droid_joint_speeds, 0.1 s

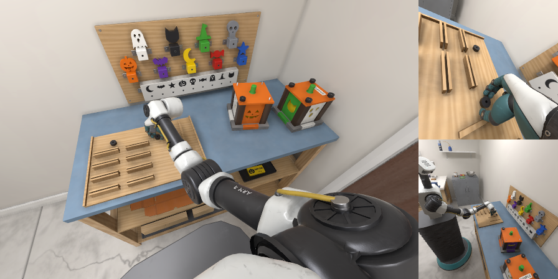R joints 44 -9 59 13 -70 -34, 647 -82 28, 0 0 -100, 79 61 0, 31, tips 15 22 124, 24 68 126, 7 69 126, -10 40 66, -21 39 60. Torso joints 346. Base. Head -29 49. Camera 79 -39 642, 55 -31 -77, -48 -88 2

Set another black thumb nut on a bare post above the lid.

[0.00, 0.00, 0.00, 0.00, 0.00, 0.00, 0.77, 0.000, 0.018, 0.000, 0.000, -0.017, -0.010, 0.000, -0.017, -0.009, 0.000, 0.000, 0.000, 0.000, 0.000, 0.000, 0.000, 0.000, 0.000, 0.00, 0.00, 0.00]
